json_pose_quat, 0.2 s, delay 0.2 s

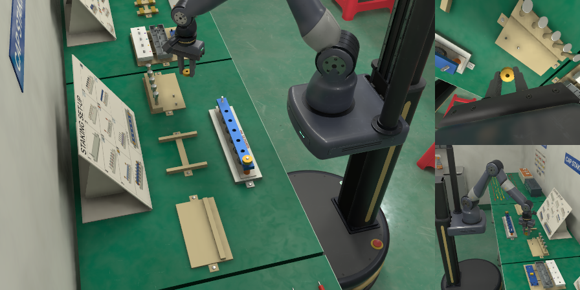R 458 -256 910, 1 -1 -100, 79 -61 2, 27. Base. Camera 698 1082 1925, -18 -68 -71, -97 25 0
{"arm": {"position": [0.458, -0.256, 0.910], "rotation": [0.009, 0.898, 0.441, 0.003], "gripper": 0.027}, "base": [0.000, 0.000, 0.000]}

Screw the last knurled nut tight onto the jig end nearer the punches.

{"arm": {"position": [0.414, -0.171, 0.910], "rotation": [0.005, 0.772, 0.636, 0.002], "gripper": 0.000}, "base": [0.000, 0.000, 0.001]}
